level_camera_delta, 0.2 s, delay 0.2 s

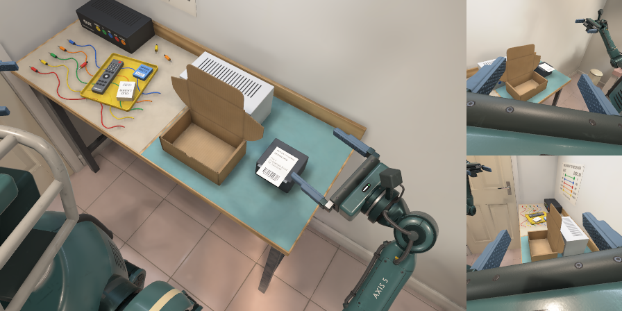R 168 587 363, -67 7 74, 70 -27 66, 110. L -477 584 530, 99 7 13, 12 7 -99, 110. Base. Camera 1002, 1 85 53, 100 -1 0

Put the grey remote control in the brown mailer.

R500500500 L500500500 B522563465
